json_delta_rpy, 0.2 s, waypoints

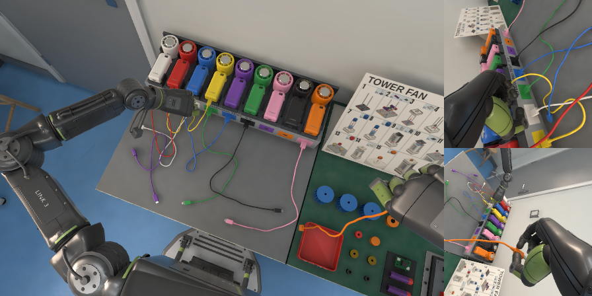R 328 -215 546, 52 -11 -85, 21 98 1, 1, tips 18 35 107, 18 58 108, 7 45 63, -10 43 56, -22 42 51. L 529 249 105, 45 7 -89, -12 99 1, 9, tips 18 -30 106, 18 -64 107, 6 -43 74, -10 -40 66, -21 -39 59. Base. Camera 176 1 951, 30 10 -95, 35 -94 1

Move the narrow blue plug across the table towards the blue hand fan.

{"right": {"position": {"x": -0.6, "y": -0.2, "z": 0.3}, "thumb": {"thumb_x": 0.0, "thumb_y": 11.0, "thumb_z": -5.8}, "index": {"index_x": 3.0, "index_y": -12.1, "index_z": -8.9}, "middle": {"middle_x": 0.0, "middle_y": -0.7, "middle_z": 0.1}, "ring": {"ring_x": -0.1, "ring_y": 0.3, "ring_z": -0.2}, "little": {"little_x": 0.7, "little_y": -0.9, "little_z": 0.7}}, "left": {"position": {"x": -29.2, "y": -12.7, "z": 0.6}, "rotation": {"roll": 0.3, "pitch": -3.0, "yaw": 7.5}, "grip": 0.09, "thumb": {"thumb_x": 0.1, "thumb_y": -0.4, "thumb_z": 0.0}, "index": {"index_x": 0.4, "index_y": 0.4, "index_z": 0.0}, "middle": {"middle_x": 0.0, "middle_y": -0.1, "middle_z": 0.6}, "ring": {"ring_x": -0.1, "ring_y": 0.1, "ring_z": 0.0}, "little": {"little_x": 0.3, "little_y": 0.0, "little_z": -0.1}}, "base": {"forward": 0.0, "left": 0.1, "turn_left": 0.0}}
